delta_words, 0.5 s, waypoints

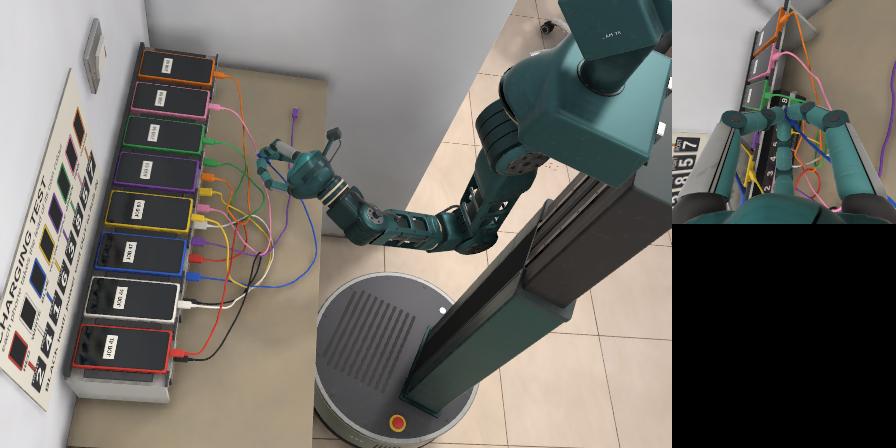R 41 1064 720, -72 40 57, 31 92 -24, 7, tips 0 -8 149, 12 7 151, -12 7 151. Base. Camera 1228, 15 87 47, 99 -17 0

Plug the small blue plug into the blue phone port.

R left 53 down 9 near 21 tipaway 3 ccw 24 tipleft 2 close 7t500500500i493496496m507495496 B500500500
